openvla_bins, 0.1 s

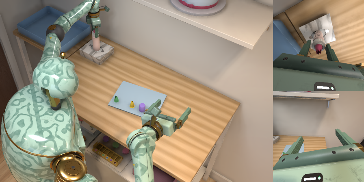R 129 58 1145, 56 -52 65, 82 22 -53, 110. L -243 -345 1895, -3 67 74, 35 70 -62, 50. Base. Camera 1345, 3 -67 -74

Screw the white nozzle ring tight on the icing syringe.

128 128 128 128 128 128 255 128 128 128 129 99 97 117 128 128 128
